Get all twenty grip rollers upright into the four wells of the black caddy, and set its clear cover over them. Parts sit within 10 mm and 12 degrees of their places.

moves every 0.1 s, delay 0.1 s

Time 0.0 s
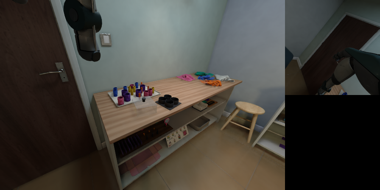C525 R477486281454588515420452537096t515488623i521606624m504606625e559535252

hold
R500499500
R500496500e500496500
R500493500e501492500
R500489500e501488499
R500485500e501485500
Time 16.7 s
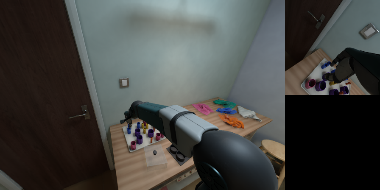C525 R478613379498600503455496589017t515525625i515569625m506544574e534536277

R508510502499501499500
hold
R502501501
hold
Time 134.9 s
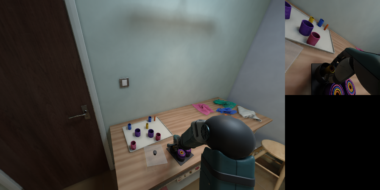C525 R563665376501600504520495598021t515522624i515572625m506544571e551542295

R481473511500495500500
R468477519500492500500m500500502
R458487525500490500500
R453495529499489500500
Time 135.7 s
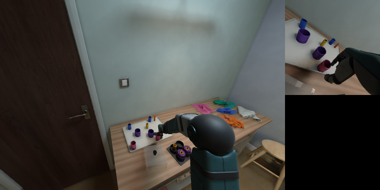C525 R534654395500600503495497600021t515522624i515572625m506544574e543543298

R449501529500491500500
R449500529500492501500
R450500528500492501500
R450500528501492500500
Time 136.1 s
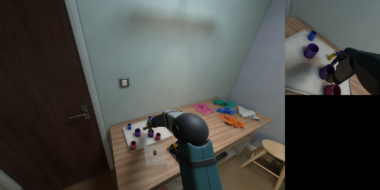C525 R511655409500600502481498598021t515522624i515572625m506544574e534551310

R450500528501493500500
R451500528500493500500
R451500529500494500500
R451500529500494500500
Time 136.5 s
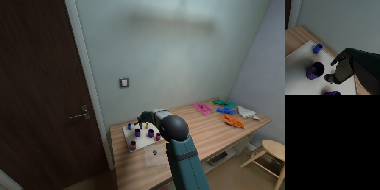C525 R490655421500600502470498596021t515522624i515572625m506544574e525561319

R451500528500494500500
R456500525501495501500
R464500521501496501500
R475500515
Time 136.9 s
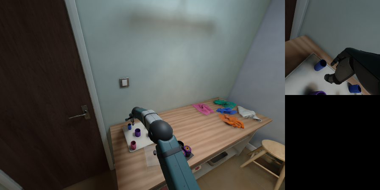C525 R472655432500600501463499593021t515522624i515572625m506544574e517576327

R485500508
R493500503501499500500
R497499501
R499500500500500500500
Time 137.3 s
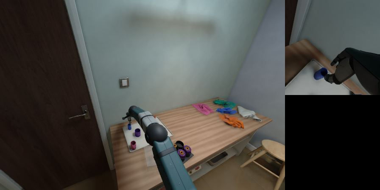C525 R468655435500600502462498592021t515522624i515572625m506544574e515580329

R500500500
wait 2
R500504500t500496500i500504500
R500509500
R500514499t501496500
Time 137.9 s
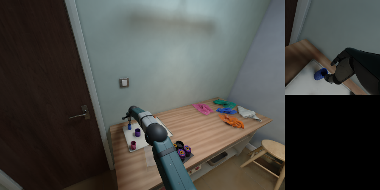C525 R467655435499600502462498592022t514521624i515573625m506544574e515581329

R500516499
R500518499m500499500
R500518500
R500514500
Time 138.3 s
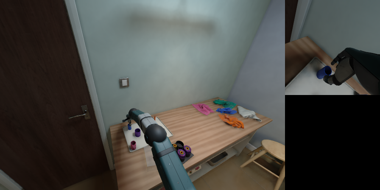C525 R467663434499600502462498592027t515518624i515576625m506544574e514584331

R500508500
R500504500
hold
R500500500
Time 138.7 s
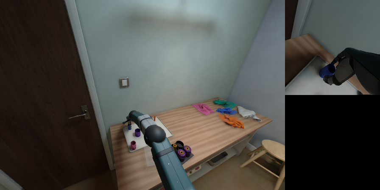C525 R467666434499600502462498592027t515517624i515576625m506543574e514585331

hold
Rt500505500i500496500
hold
Rt500505500i500496500
Rt500504500i500496500
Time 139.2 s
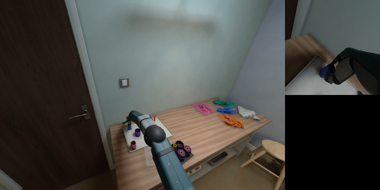C525 R467666434499600502462498592022t515521624i515572625m506543574e514585331

Rt500503500i500496500
Rt500503500i500496500
Rt500501500i500499500
Rt500505499i501495499m500500499
Rt500509498i501491498m500500497
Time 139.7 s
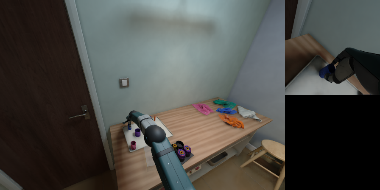C525 R467666434499600502462498592018t516524624i515570625m506543574e514585331

Rt500510498i501490498
R500499500t501510498i501490498m500500497
R500492500t501510498i501490498m500500497
R500482500m500500497
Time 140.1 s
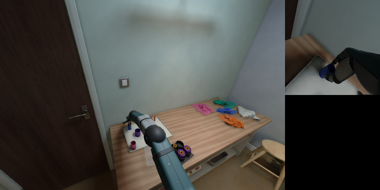C525 R467665434499600502462498592016t515525624i515568625m507543570e514584331

R500467500m500500497
R503456498
R516458490500502500500m500500497
R531469481500503500500
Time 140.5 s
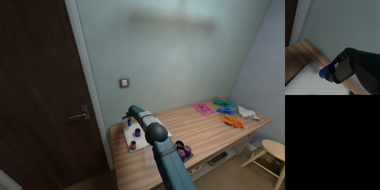C525 R470650433499600502463498593016t515525624i515568625m507543566e517575327

R542482476500505500500m500500497
R546493473499505500500
R547499472499506500500
R549500472499506500500m500501499
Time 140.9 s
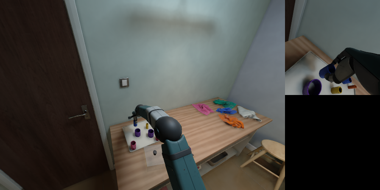C525 R488645421499600502470497595016t515525624i515568625m507543564e525558316

R549500473500506500500
R549500473500507499500
R549500473499507499500
R549500472499508499500
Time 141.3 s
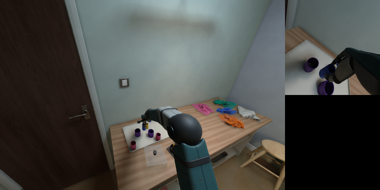C525 R506645411499600503479497598017t515525624i515568625m507544563e532550309

R549500472499508500500
R550500473499509500500
R550500473499509500500
R550500473499509499500
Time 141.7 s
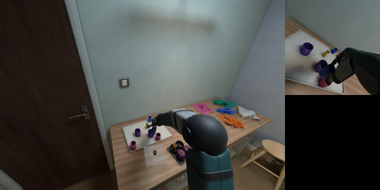C525 R526645399499600502491498600017t515525624i515568625m507544563e539543298

R550500472500509499500
R550500472500510500500
R549500473499511500500
R548500474499511500500
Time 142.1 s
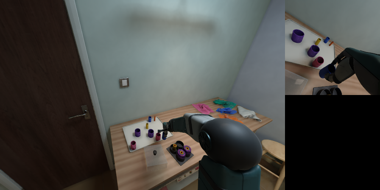C525 R549645385500600502508498600017t515525624i515568625m507544563e546538286

R542500478499509499500
R533500482500507499500
R522500489500505499500
R513500494499503500500
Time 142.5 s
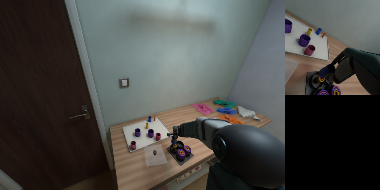C525 R561645378500600503518497598017t515525624i515568625m507544563e547536282

R507500498
hold
hold
hold
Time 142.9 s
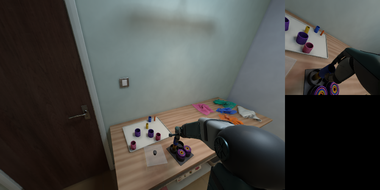C525 R563645377500600502520498598017t515525624i515568625m507544563e548536281

hold
R501506500
R501513500
R500517500
R500517500501500500500
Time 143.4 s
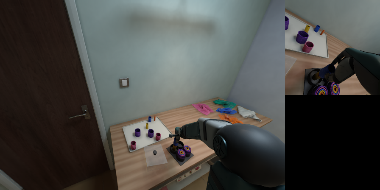C525 R564648377500600501520498598017t515525624i515568625m507544563e549537283

R500521499
R500525499
R499527500
R499526500
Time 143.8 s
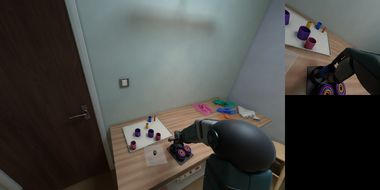C525 R564658377501600502520498598017t515525624i515568625m507544563e550540291

R499520500
R500513500
R500506499
hold
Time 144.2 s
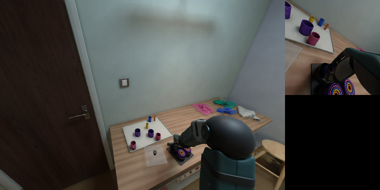C525 R563666377500600502520498598017t515525624i515568625m507544563e551542296

R500500500
hold
Rt501508498i501493498m500501500
Rt500503500i500498500m500501500
Rt500499500i500501500m500499500
Rt500497500i500503500m500499500
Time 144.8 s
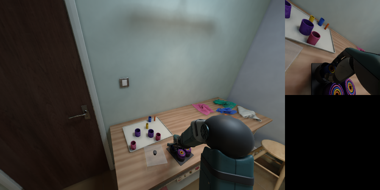C525 R563666377500600502520498598018t515524624i515570626m507545563e551542296

Rt500495500i500505500
Rt500494500i500506500m500499505
Rt500496500i500504500m500500506
Rm500500506
R500499500m500500506
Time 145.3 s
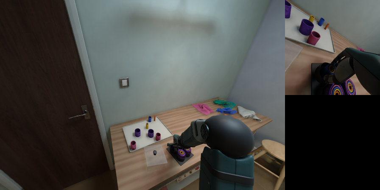C525 R563666377500600502520498598027t515518624i515576625m507543568e551542296

R500492500m500500505
R499485502500499500500
R496477512500496498500
R492474524500492496500m500500501
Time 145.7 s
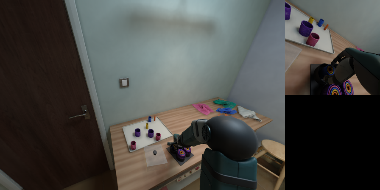C525 R563661378501600502518498598027t515518624i515576625m507543573e550541293

R487481537501489495500
R483491545501487494500
R482497549502486493500
R481499550502486492500
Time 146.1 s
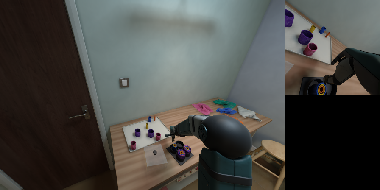C525 R559655391508600503504496600027t515518624i515576625m507543574e549543297

R481500549503486492500
R481501550503487492500
R481501550503487492500
R481500549503488492500
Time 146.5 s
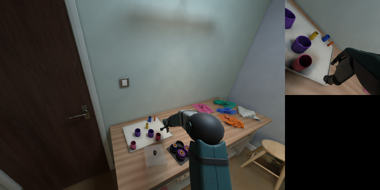C525 R552655413518598509483494598027t515518624i515576625m507543574e547551310

R481500549503488493500
R482501549503488492500
R482501549503488492500
R482500549504489492500
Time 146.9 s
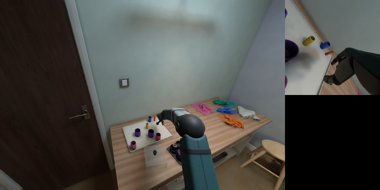C525 R545655434527595515465495593027t515518624i515576625m507543574e544563323

R482500548504489492500
R482501546504490493500
R485501539503492494500
R489501530503493495500
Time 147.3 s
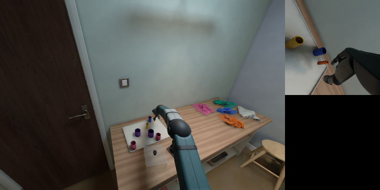C525 R537655457535590525448496586027t515518624i515576625m507543574e540585337

R493500519502496497500
R496500510502498499500
R499500504501499499500
hold
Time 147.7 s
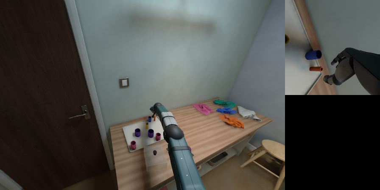C525 R534655464537588529444497583027t515518624i515576625m507543574e539594340

hold
hold
hold
R500503500t500505500i500495500
R500507500
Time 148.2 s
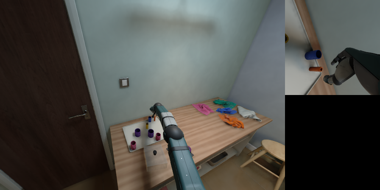C525 R534655464537588529443497582026t515519624i515575625m507543574e539594340

R500509500t500505500i500495500
R500509500t500504500i500495500
R500509500t500504500
R500510500t500501500i500498500
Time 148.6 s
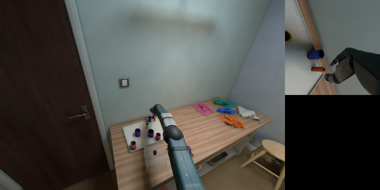C525 R534659464537588529443497582017t515524624i515568625m507543574e539596341

R500511500t500505499i501494499m500500499
R500513500t500501500i500498500m499500500
R500512500t500505499i500495499m500500499
R500510500t500499500i500502500m500500501
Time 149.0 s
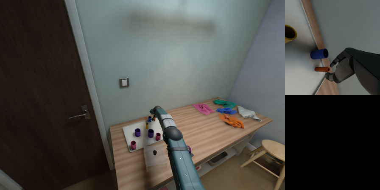C525 R534664464537588529443497582012t515527624i515565625m506543574e539598341

R500505500i500502500
hold
R500500500
hold
Rt500504500i500497500
hold
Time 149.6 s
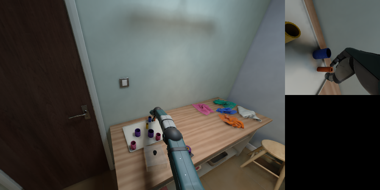C525 R534666464537588529443497582014t515526624i516566625m506543574e539599341

Ri500496500
Rt500503500i500496500
Rt500503500i500496500
Ri500496500
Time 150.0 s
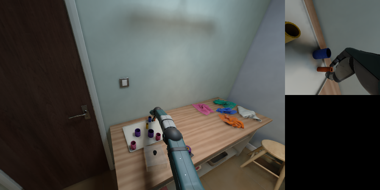C525 R534666464537588529443497582007t515531624i516562625m506543574e539599341

Rt500499500i500499500
Rt500502499i501497499m500500499
Rt500506498i501495498m500500497
hold
